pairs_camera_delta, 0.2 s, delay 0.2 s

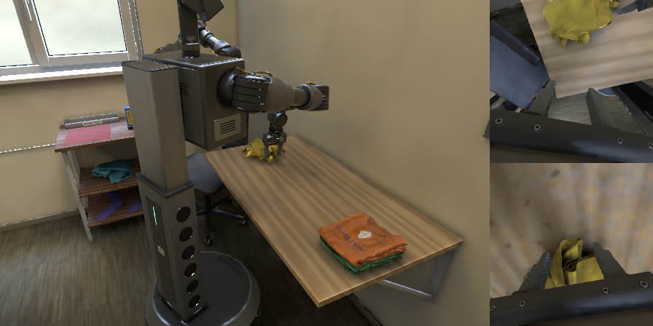R 141 -44 1571, -6 81 58, -89 22 -40, 67. L -59 -248 1569, 1 89 46, -5 46 -89, 50. Base. Camera 723, -1 -89 -45

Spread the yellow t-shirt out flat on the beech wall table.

R: position x=-2 y=+24 z=+17 rotation rx=-1.3 ry=+0.3 rz=-0.4 | L: position x=+0 y=+0 z=+0 rotation rx=+0.0 ry=-0.1 rz=-0.1 | base forward=+0 left=+0 turn_left=+0.0
